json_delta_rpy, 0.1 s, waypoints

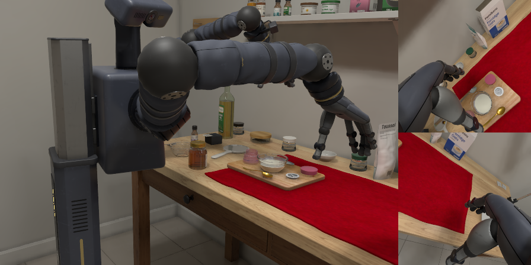R 387 -472 996, 0 0 -100, 100 0 0, 96, tips 15 -12 123, 21 106 124, 4 106 125, -13 107 122, -28 104 102. L 503 -76 1098, 0 0 -100, -100 0 0, 96, tips 15 12 123, 21 -106 124, 4 -106 125, -13 -107 122, -28 -104 102. Base. Camera -242 -1083 1230, 42 88 -23, 90 -43 2

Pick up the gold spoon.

{"right": {"position": {"x": 0.0, "y": 0.0, "z": 0.1}}, "left": {"position": {"x": -0.4, "y": 0.7, "z": -0.1}, "grip": 0.96, "index": {"index_x": -3.0, "index_y": 0.0, "index_z": 0.0}, "middle": {"middle_x": 0.0, "middle_y": 33.0, "middle_z": -6.0}, "ring": {"ring_x": 0.0, "ring_y": 20.0, "ring_z": 1.0}, "little": {"little_x": 1.0, "little_y": 8.0, "little_z": 4.0}}}
